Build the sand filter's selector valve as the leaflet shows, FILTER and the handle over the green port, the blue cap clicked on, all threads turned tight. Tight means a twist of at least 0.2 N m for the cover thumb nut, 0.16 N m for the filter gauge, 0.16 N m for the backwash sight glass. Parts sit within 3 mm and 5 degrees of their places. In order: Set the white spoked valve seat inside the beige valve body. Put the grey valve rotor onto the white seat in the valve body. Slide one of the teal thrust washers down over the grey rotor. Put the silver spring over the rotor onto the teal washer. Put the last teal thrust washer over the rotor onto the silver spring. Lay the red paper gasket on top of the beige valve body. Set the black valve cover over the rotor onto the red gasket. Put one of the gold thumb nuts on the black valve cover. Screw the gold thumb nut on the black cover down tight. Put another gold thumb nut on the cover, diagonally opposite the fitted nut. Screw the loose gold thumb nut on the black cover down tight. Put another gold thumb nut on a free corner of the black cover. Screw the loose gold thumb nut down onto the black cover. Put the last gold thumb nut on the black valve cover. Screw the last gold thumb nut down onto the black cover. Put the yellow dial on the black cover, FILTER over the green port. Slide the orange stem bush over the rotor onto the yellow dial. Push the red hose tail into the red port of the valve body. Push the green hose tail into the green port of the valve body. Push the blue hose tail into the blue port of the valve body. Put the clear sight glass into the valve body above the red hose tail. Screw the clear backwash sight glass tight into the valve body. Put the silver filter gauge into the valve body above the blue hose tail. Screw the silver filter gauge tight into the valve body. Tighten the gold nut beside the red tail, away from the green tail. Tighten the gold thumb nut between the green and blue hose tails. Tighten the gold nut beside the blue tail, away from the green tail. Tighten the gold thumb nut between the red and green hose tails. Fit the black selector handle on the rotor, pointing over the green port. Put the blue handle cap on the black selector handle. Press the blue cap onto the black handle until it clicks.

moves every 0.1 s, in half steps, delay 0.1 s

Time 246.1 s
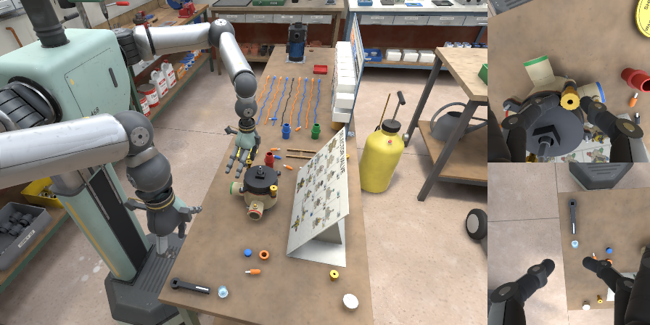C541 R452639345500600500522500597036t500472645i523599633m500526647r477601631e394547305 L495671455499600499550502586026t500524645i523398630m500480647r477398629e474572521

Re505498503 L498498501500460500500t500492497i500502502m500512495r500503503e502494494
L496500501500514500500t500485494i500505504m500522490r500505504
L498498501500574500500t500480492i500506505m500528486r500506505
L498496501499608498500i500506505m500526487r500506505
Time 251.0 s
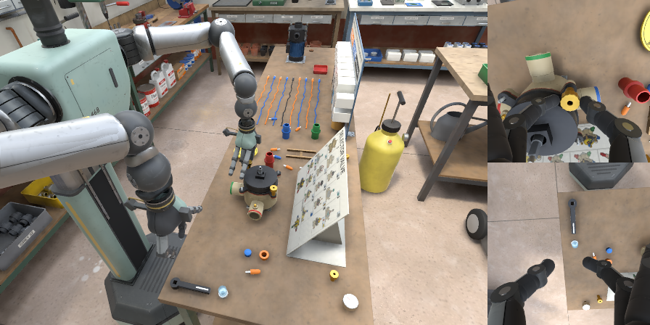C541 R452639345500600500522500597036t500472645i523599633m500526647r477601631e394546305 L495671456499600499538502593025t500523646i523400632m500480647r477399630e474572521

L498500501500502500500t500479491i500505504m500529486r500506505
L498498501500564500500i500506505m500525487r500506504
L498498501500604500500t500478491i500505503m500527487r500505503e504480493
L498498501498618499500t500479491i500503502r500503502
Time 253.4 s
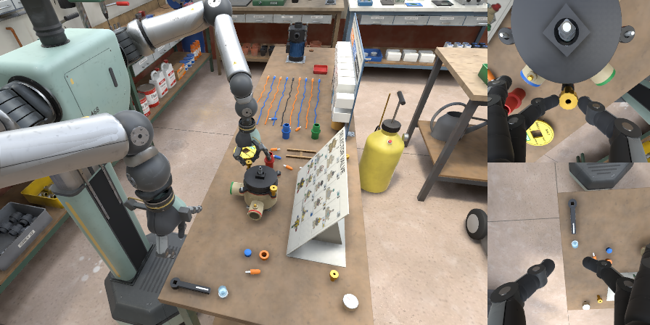C541 R452639345500600500522500597036t500472645i523599633m500526647r477601631e394546305 L495671456499600499410498457023t500521644i523421645m500480646r477411640e473551511

Lt500504500m500499499
Lm500498499
Lt500502500
L498500501500472500500e503520511
L499500502500430500500i500497499r500498499e505540520
L499500504500402500500t500501500i500494497m500499501r500496497
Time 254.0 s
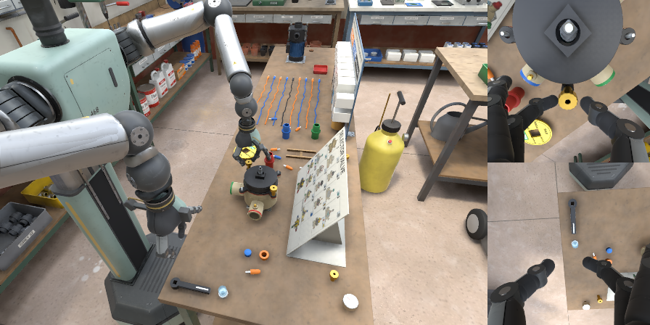C541 R452639345500600500522500597036t500472645i523599633m500526647r477601631e394546305 L495671455499600499414498450028t500524645i523421645m500478645r477411640e473552512

L499498504500394500500i500494497
L498496501499394502500i500493496r500496497
L496496499501392502500i500489493m500499500r500492494
L496496501502392501500t500501500i500488492m500499500r500493495
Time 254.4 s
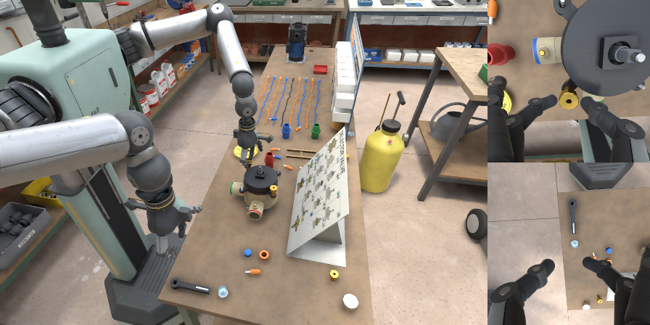C541 R452639345500600500522500597036t500472645i523599633m500526647r477601631e394546305 L495671456499600498472498404030t500525645i523415642m500477646r477410640e474559517

L498496501500394500500i500489492
L498498501500392500500i500491493r500492493e500516506
L498500501502394501500i500494495r500493494
L498500499502394501500i500496496e502512499
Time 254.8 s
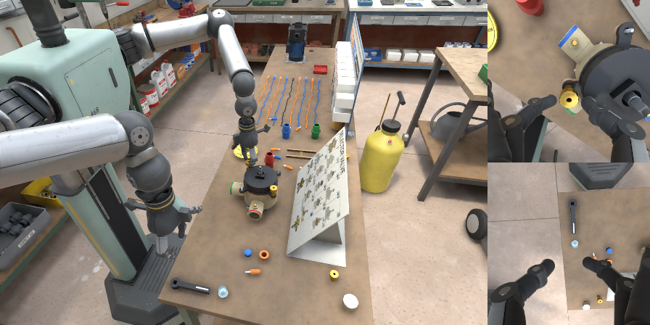C541 R452639345500600500522500597036t500472645i523599633m500526647r477601631e394546305 L495670456499600498550499414032t500526645i523402633m500476646r477404635e474564519

L498500499500392500500
L498500499500392500500r500496497
L498502501499392502500e499522502
L499502502499392502500
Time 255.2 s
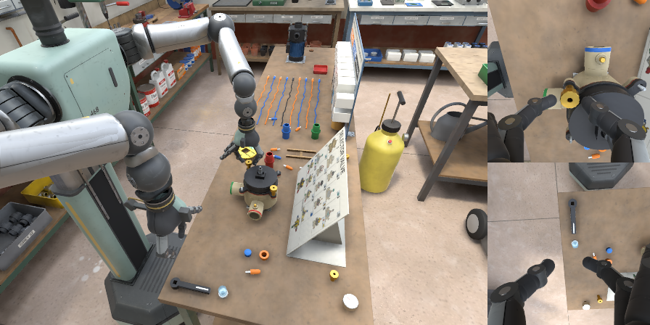C541 R452639345500600500522500597036t500472645i523599633m500526647r477601631e394546305 L495671456499600499597501476032t500526645i523398630m500476646r477399631e474568520

L499500502502394501500i500499500m500499500
L498498501502394501500t500497500m500502500
Re508500502 L496500501500394500500t500496500m500504500e501504496
L498498501500392500500t500496500e501492496
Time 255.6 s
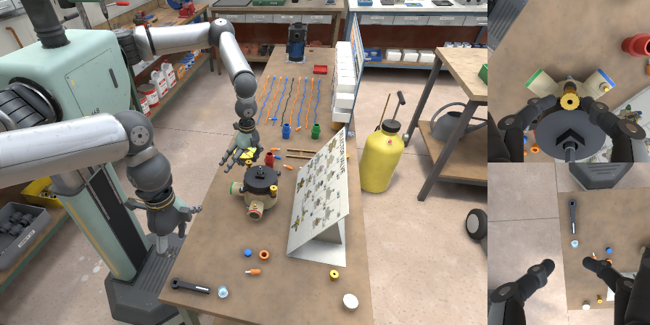C541 R452639345500600500522500597036t500472645i523599633m500526647r477601631e393547305 L495671456499600499585502553032t500526645i523397629m500476646r477397629e474572521

L498498499500392500500t500499500m500504500
L498500499499420502500m500499500
L498500501499462502500t500494498i500501501m500507498r500502502
L498498501500522500500t500487495i500504503m500517493r500506505
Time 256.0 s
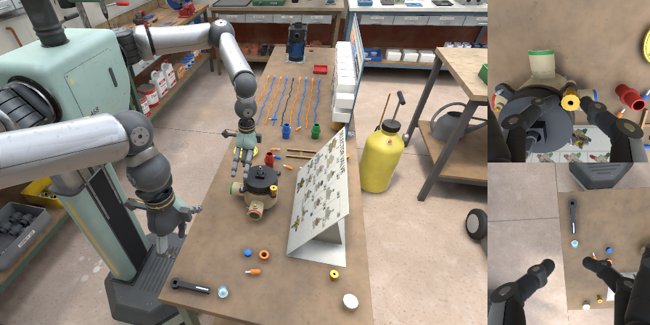C541 R452639345500600500522500597036t500472645i523599633m500526647r477601631e394547305 L495671456499600498528502596026t500524645i523397629m500480646r477397629e474573521

L498498501501578498500t500480492i500507506m500528487e503480488
L498496499499610498500t500481492r500506505
L498496499498620499500t500480493i500506505m500526488r500506505
L498496499498620499500t500480492i500506505r500506505
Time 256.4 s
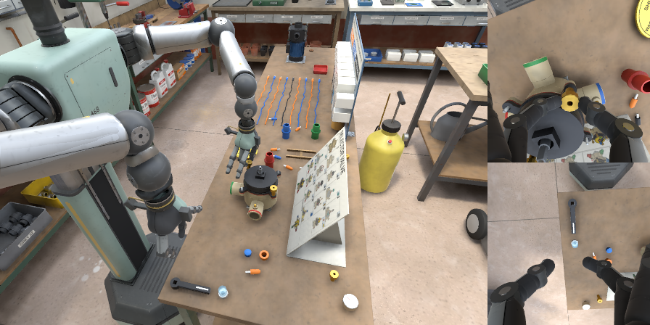C541 R452639345500600500522500597036t500472645i523599633m500526647r477601631e394546305 L495672456499600499567502574019t500521644i523402634m500484644r477403633e474570521

L498496499499618498500i500507505r500507505e502478486
L498496499499620498500
L498496499498622499500
L498496499500620500500r500504502
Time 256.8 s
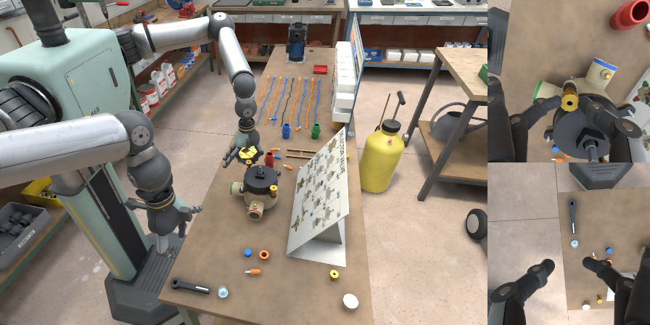C541 R452639345500600500522500597036t500472645i523599633m500526647r477601631e394547305 L495672456499600499600501494019t500520644i523411640m500484645r477410639e474566519

L496496499499620498500i500498499r500505503
L496496499499618498500
L496496499498620499500r500505503
L496496499500620500500
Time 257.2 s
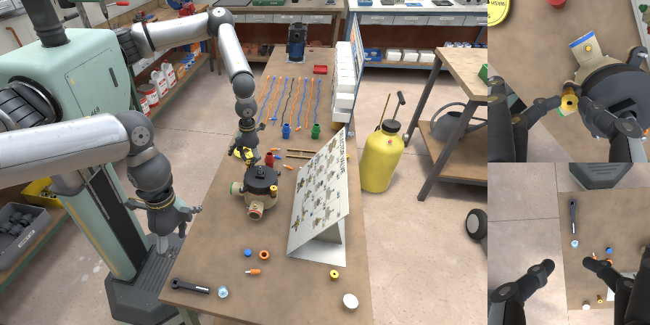C541 R453639345500600500522500597036t500472645i523599633m500526647r477601631e394547305 L495672456499600499559500419019t500520644i523412641m500484645r477415642e474562517

L496496499498620499500e500472477
L496496499498620499500
L494496500498620499500
L496494501498620499500
